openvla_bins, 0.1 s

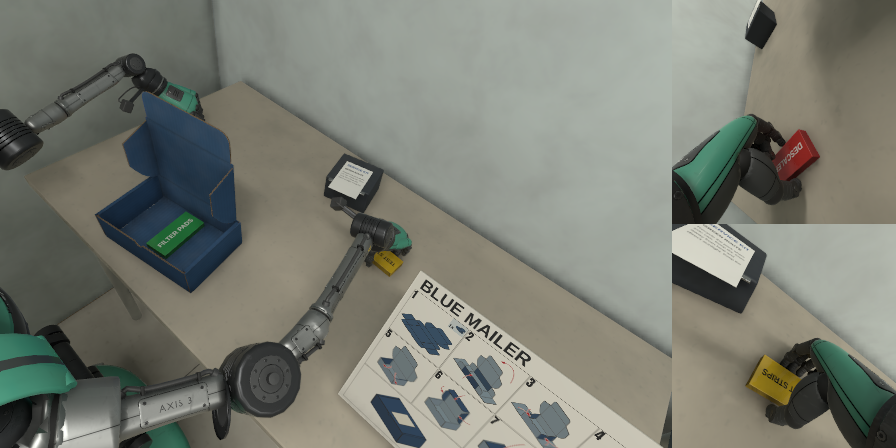R 104 71 955, -12 63 77, 69 -51 52, 58, tips 15 10 124, 21 83 125, 4 83 125, -13 84 122, -28 86 109. L -423 -291 1165, -5 35 94, -98 -21 2, 34, tips 15 -13 124, 15 -81 125, 6 -44 75, -10 -40 66, -22 -39 60. Base. Camera 775, 13 -63 -76

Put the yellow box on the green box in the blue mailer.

128 128 128 128 128 128 130 128 130 128 128 126 128 128 126 128 128 126 128 128 126 128 128 128 128 128 128 128 74 128 126 128 128 130 128 128 128 128 128 128 128 128 128 128 128 128 128
